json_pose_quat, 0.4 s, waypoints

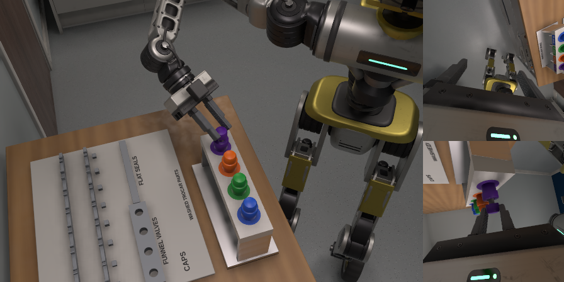R 283 -289 183, 29 80 -53, -94 34 0, 26. L 307 149 382, 0 0 -100, 0 -100 0, 110. Base. Camera 848 -81 910, -57 -23 -79, -37 93 0
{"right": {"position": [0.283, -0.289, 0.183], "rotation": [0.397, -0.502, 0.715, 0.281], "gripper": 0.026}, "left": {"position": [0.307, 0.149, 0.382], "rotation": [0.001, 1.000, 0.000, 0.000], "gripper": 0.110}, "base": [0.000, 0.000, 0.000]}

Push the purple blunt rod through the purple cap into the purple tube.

{"right": {"position": [0.283, -0.289, 0.171], "rotation": [0.395, -0.503, 0.716, 0.280], "gripper": 0.037}, "left": {"position": [0.306, 0.150, 0.382]}}
